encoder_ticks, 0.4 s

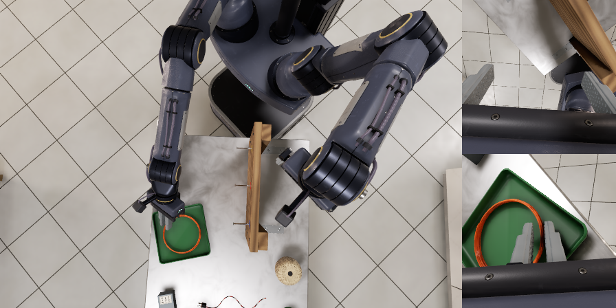R joints -37 77 -11 44 -4 27 26, 688 226 874, 55 42 -72, 24 -91 -34, 13. L joints 6 -1 2 70 -21 108 -11, 350 377 1188, 0 0 -100, 0 -100 0, 110. Torso joints 447. Camera 475 303 1847, -8 -10 -99, -74 67 -1
1628,2924,1920,2544,2008,2354,2347,13,2117,2042,2069,2841,1809,3278,1919,110,447

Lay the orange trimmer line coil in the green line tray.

1617,2858,1920,2581,2007,2386,2345,38,2117,2042,2069,2841,1809,3278,1919,110,447
